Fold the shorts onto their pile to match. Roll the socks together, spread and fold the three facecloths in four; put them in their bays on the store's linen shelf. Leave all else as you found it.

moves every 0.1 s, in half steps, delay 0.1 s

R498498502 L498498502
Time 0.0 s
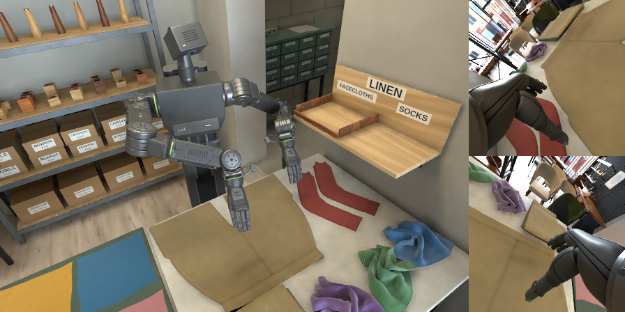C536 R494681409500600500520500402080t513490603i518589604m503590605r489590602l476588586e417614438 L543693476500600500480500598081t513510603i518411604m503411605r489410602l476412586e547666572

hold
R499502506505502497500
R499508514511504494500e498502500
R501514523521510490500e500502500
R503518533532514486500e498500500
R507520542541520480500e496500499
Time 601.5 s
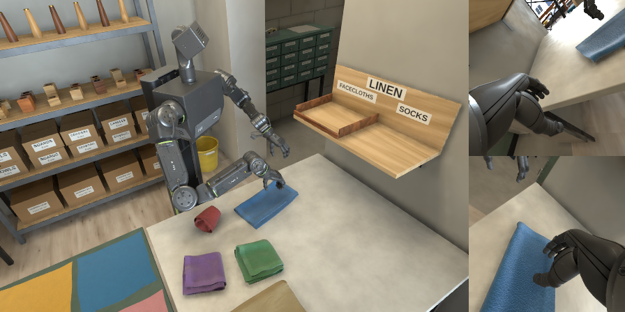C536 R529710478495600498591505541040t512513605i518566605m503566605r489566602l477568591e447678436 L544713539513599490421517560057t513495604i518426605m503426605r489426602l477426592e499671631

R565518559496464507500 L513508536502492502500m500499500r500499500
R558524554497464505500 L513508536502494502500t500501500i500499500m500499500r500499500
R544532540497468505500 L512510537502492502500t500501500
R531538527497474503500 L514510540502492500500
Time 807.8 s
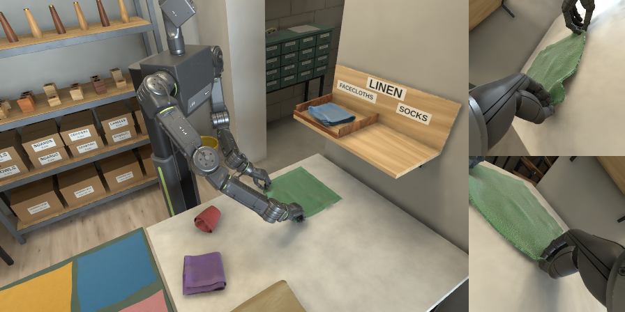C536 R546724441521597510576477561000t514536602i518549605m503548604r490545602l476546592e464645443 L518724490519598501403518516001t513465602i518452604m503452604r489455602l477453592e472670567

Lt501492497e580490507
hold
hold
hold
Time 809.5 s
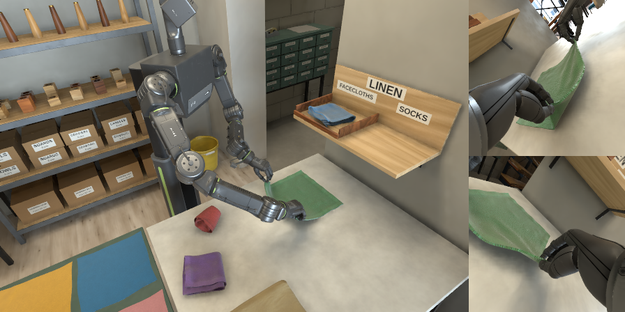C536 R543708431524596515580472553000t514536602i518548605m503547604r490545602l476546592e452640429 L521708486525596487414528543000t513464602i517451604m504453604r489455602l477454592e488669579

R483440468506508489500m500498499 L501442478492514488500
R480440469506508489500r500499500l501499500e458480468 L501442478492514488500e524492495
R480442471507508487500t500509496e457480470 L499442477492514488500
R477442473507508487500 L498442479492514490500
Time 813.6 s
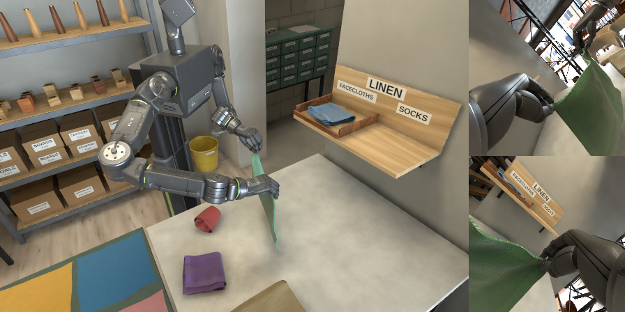C536 R518656410551584517580446526000t514538602i518548605m503547604r490543602l477545592e408615410 L510656469542584466435554554000t513463602i518451605m504454603r489456602l477455592e480669563

hold
hold
R507490504500504500500 L506490511500502500500e491502504
R520484504498510500500t500507497 L514482521498504500500t501493498e484504509
R534482505498512500500 L527482526498506500500t501494498e495504515
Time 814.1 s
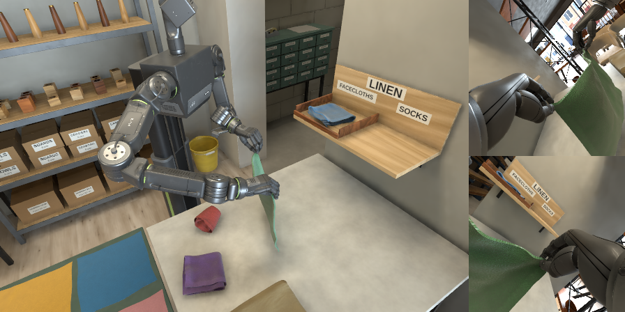C536 R519655410552584517580446525000t514537602i518548605m503547604r490543602l477545592e408614410 L510655470541584466435554554000t513463602i518451605m504454603r489456602l477455592e479669564

R545488508498512500500i499493498 L542486525498506500500
R555498510500508502500t500506498 L553500522500504500500
R561508513 L560510515502502500500
R561518513 L559518513e547492520
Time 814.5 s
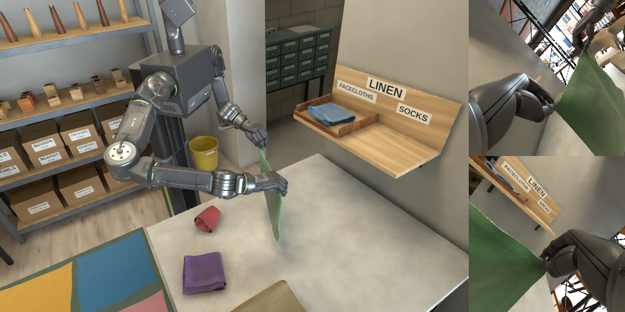C536 R527654411552584513582446521000t513537603i518548605m503547604r490543602l477545592e414616410 L518654473540584464437554556000t513463602i518451605m504454603r489456602l477455592e482669567

R557524512498500502500 L557524510502500502500e546492522
R553530512497500503500r500499500l500499500 L553530512502500502500
R551534511 L551536511
R547540510 L549542511502500502500
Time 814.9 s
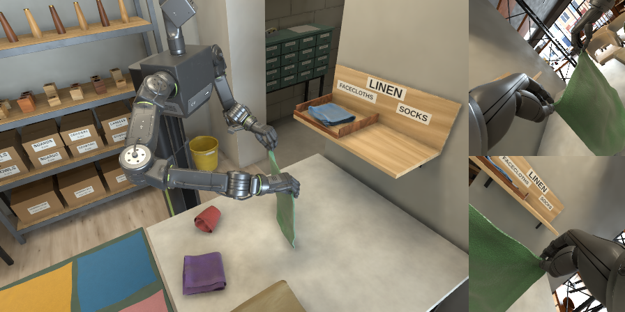C536 R535658412551585513582448522000t513537603i518548605m503547604r490543602l477544592e421619410 L526658474539585465436553557000t513463602i518451605m504454603r489456602l477455592e487668570

R545544510500502502500 L547544510
R543546509 L545546510
R541546509 L541546509
R539548509e551532521 L539546511
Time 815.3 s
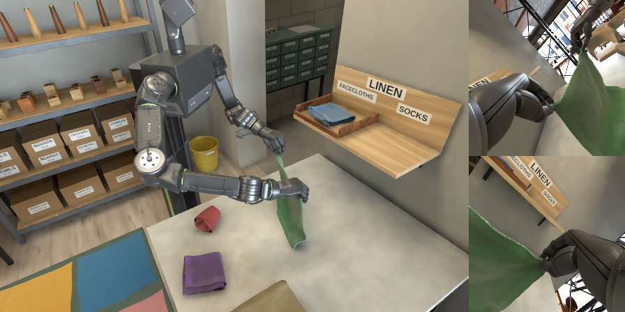C536 R543665413550586513583448521000t513537603i518548605m503547604r490542602l477544592e430624413 L534665475539586466436552557000t513463602i518451605m504454603r489456602l477455592e490668573

R537548510 L539548511
R537548510 L537550510
R537550508 L537552508
R535552508 L535552508
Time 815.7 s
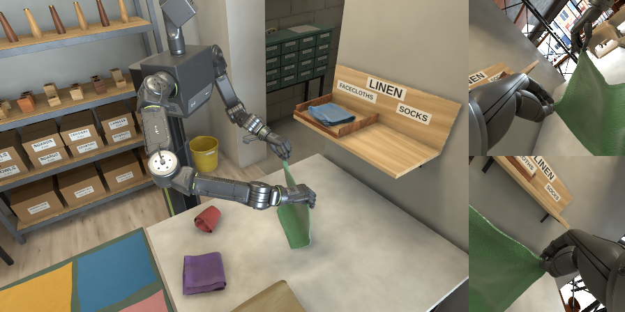C536 R550674414550586513583448521000t513537603i518548605m503547604r490542602l477544592e439631418 L541674477539586466436552557000t513463602i518451605m504454603r489456602l477455592e492668577

R533554507 L533554507
R531554507 L533554509e508496508
R529554508 L529554508e509496506
R523548507 L525548508
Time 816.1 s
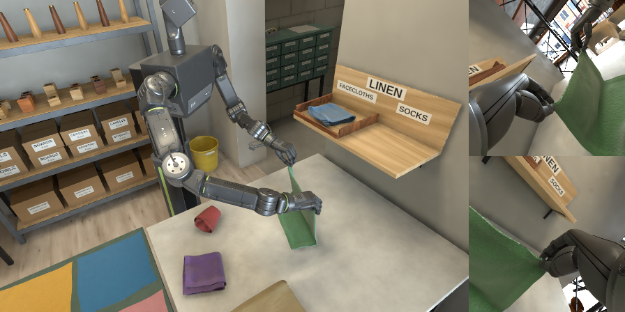C536 R556683415550586513583448521000t513537603i518548605m503547604r490542602l477544592e447637424 L546683477539586466436552557000t513463602i518451605m504454603r489456602l477455592e492667578

R517538506 L517538506
L509522504
hold
R499502504
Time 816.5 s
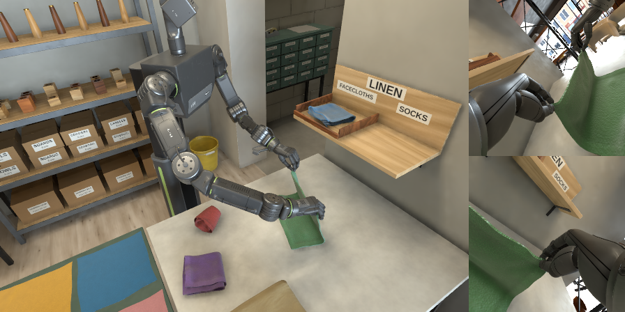C536 R558688415550586513583448521000t513537603i518548605m503547604r490542602l477544592e452639428 L549688478539586466436552557000t513463602i518451605m504454603r489456602l477455592e493667578

hold
hold
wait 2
R498496502
hold
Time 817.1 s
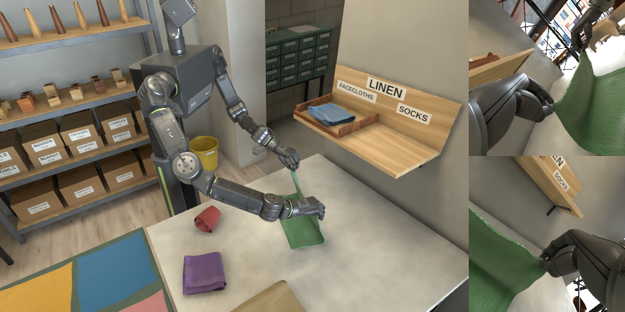C536 R558689415550586512583448521000t513537603i518548605m503547604r490542602l477544592e452639428 L549688478539586466436552557000t513463602i518451605m504454603r489456602l477455592e493667578

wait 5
L499500504
R494506501500502500500 L496508501
R490516498500504500500 L492516500
R484528497500508502500 L486528497
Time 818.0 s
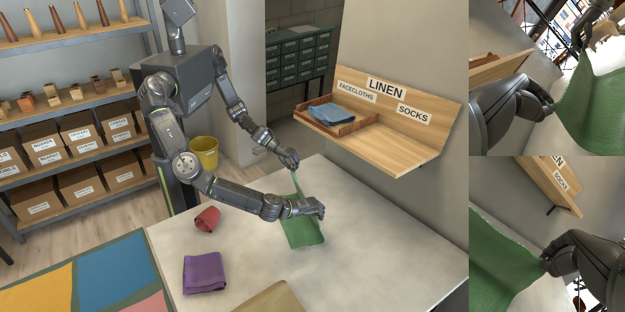C536 R558689415550586512583448521000t513537603i518548605m503547604r490542602l477544592e452639428 L548689478539586466436552557000t513463602i518451605m504454603r489456602l477455592e492667578

R481536494500512502500 L483536494498498500500
R477542493500514502500 L479540493
R475542492500514502500 L477542495498498498500
R473542494500514502500 L477542495
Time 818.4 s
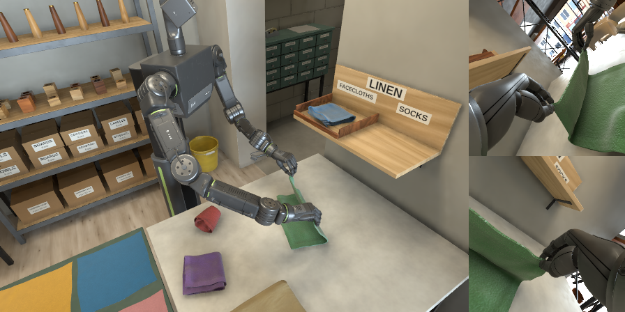C536 R555695414550586509585449515000t513537603i518548605m503547604r490542602l477544592e450642429 L546695477539585465436552556000t513463602i518451605m504454603r489456602l477455592e489669577

R472542496498514502500 L476544497
R472542496498512502500 L478544497500498500500
R472542498500510502500 L476544497
R472542498500508502500 L476542499500498500500
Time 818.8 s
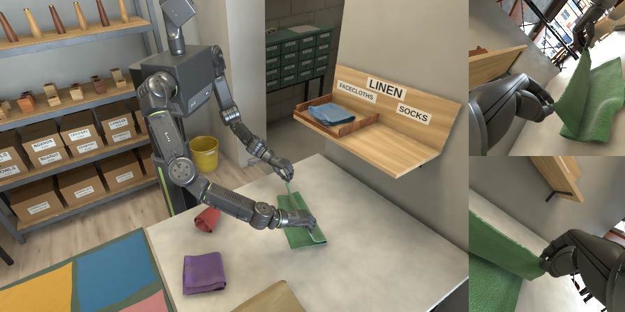C536 R550703412550587505586450509000t513537603i518548605m503547604r490542602l477544592e446647432 L542703476540585466436553555000t513463602i518451605m504454603r489456602l477455592e482670574

R472542498500508502500 L476544499
R472540498500506502500e493514513 L476542499e474502486
R469542499499506504500 L476542499e475502484
R469540499499506504500 L475542501500498500500e475500484
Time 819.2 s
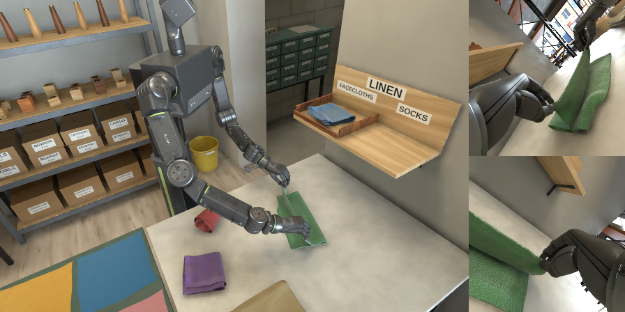C536 R546710411549587503587451506000t513537603i518548605m503547604r490542602l477544592e444649434 L538710475540585466435553555000t513463602i518451605m504454603r489456602l477455592e477671572

R467540501499506504500 L475542501e473500484
R467540501500508502500 L473542502e475500484
R467540503 L473542502e486500489
R473532502500506502500 L477534501e499500494
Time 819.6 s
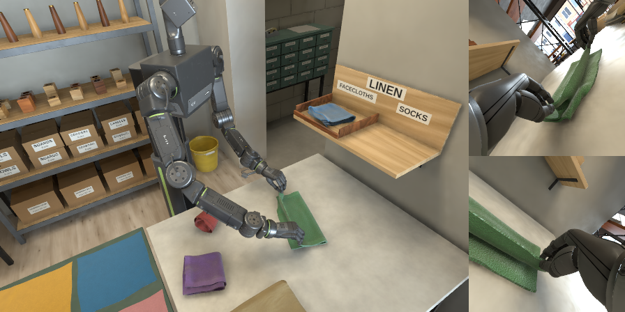C536 R541717411547588501588453503000t513537603i518548605m503547604r490542602l477544592e442652437 L534717475540585466435553554000t513463602i518451605m504454603r489456602l477455592e473671569

R479524504 L483528502e507500497
R487514503 Le509500498
L495508503
hold
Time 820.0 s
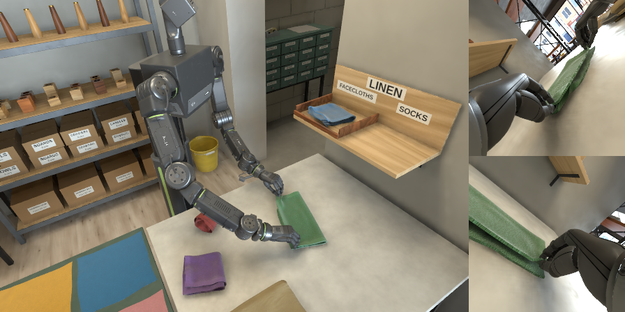C536 R538720411547588501588453501000t513537603i518548605m503547604r490542602l477544592e441654438 L532720475540585466435553555000t513463602i518451605m504454603r489456602l477455592e473671569

hold
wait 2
L496498501500498500500
R498498502 L493498503
L489500504498496500500
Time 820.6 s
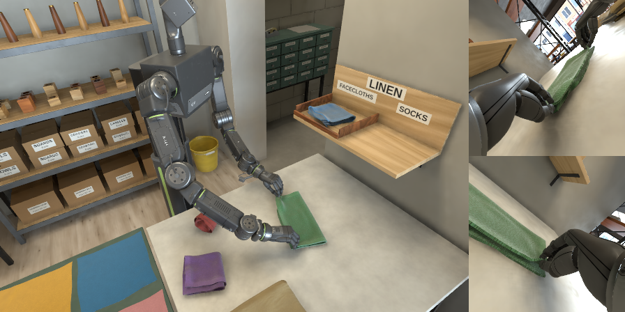C536 R538720411547588501588453501000t513537603i518548605m503547604r490542602l477544592e441654438 L532720475541585467434552554000t513463602i518451605m504454603r489456602l477455592e473671569

R496500501500502500500 L487500505498496498500
R493500503 L483500504498496500500
L483500504500496500500
L485500505500496500500
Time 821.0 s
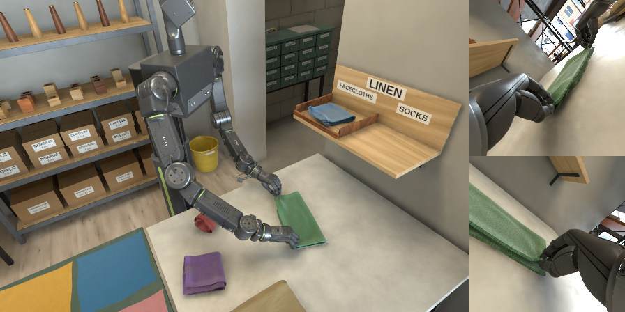C536 R537721411547588500588453501000t513537603i518548605m503547604r490542602l477544592e441654438 L530721475542585467434553553000t513463602i518451605m504454603r489456602l477455592e472671569

R498498502 L489500504
R498498502 L493500503
hold
hold
